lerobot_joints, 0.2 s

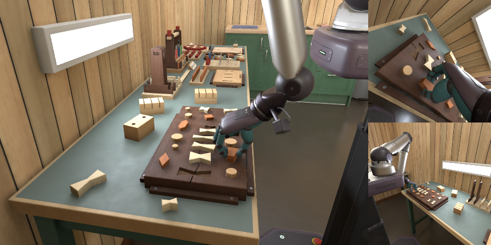R joints -32 66 15 126 55 -57 -20, 345 159 58, 1 -24 -97, 100 1 1, 22, tips 15 29 124, 24 65 125, 6 65 125, -10 43 56, -22 41 51. Torso joints 889. Base. Camera 354 763 429, 18 -88 -43, -98 -19 -1
{"j1.pos": -31.9, "j2.pos": 66.1, "j3.pos": 15.1, "j4.pos": 125.8, "j5.pos": 55.4, "j6.pos": -57.1, "j7.pos": -20.5, "grip.pos": 23, "thumb_x.pos": 15.1, "thumb_y.pos": 28.6, "thumb_z.pos": 124.2, "index_x.pos": 23.6, "index_y.pos": 65.4, "index_z.pos": 124.9, "middle_x.pos": 6.1, "middle_y.pos": 65.4, "middle_z.pos": 125.2, "ring_x.pos": -10.0, "ring_y.pos": 42.8, "ring_z.pos": 56.0, "little_x.pos": -21.8, "little_y.pos": 41.5, "little_z.pos": 51.1, "t1.pos": 888.8, "forward.pos": 0.0, "left.pos": 0.0, "turn_left.pos": 0.0}

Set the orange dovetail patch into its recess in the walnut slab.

{"j1.pos": -31.9, "j2.pos": 66.4, "j3.pos": 15.0, "j4.pos": 125.5, "j5.pos": 55.3, "j6.pos": -57.1, "j7.pos": -20.3, "grip.pos": 7, "thumb_x.pos": 15.3, "thumb_y.pos": 37.2, "thumb_z.pos": 122.1, "index_x.pos": 23.1, "index_y.pos": 61.8, "index_z.pos": 124.1, "middle_x.pos": 6.0, "middle_y.pos": 60.3, "middle_z.pos": 123.3, "ring_x.pos": -9.9, "ring_y.pos": 42.4, "ring_z.pos": 55.9, "little_x.pos": -21.4, "little_y.pos": 41.5, "little_z.pos": 51.1, "t1.pos": 888.8, "forward.pos": 0.0, "left.pos": 0.1, "turn_left.pos": 0.0}
